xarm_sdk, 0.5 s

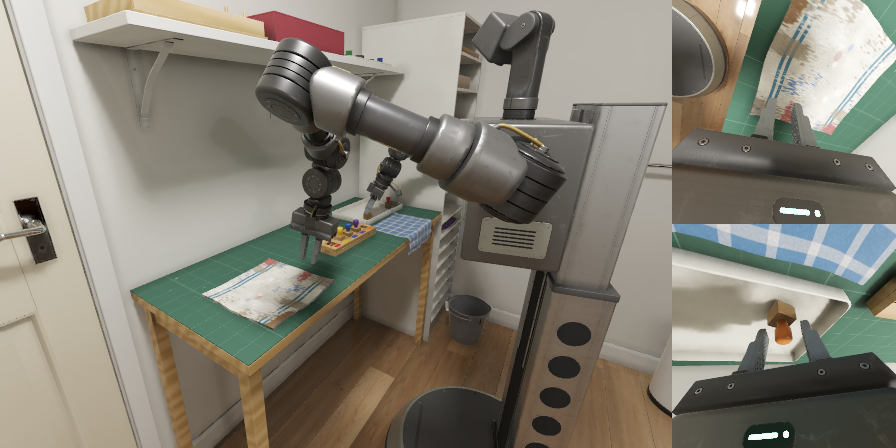R 515 -518 829, 43 9 -90, -20 98 0, 45. L 497 130 891, 20 0 -98, 98 0 20, 22. Base. Camera 158 826 1263, 33 -88 -34, -94 -35 0
right.set_servo_cartesian([514.6, -517.9, 829.3, -179.9, 25.9, -168.6])
right.set_gripper_position(349)
left.set_servo_cartesian([497.4, 129.7, 891.4, 168.3, 0.3, 90.0])
left.set_gripper_position(168)
base.move(0.0, 0.0, 0.0)

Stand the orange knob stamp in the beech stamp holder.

right.set_servo_cartesian([514.9, -518.2, 829.6, -179.9, 25.9, -168.6])
right.set_gripper_position(22)
left.set_servo_cartesian([497.5, 129.7, 891.3, 168.3, 0.3, 90.0])
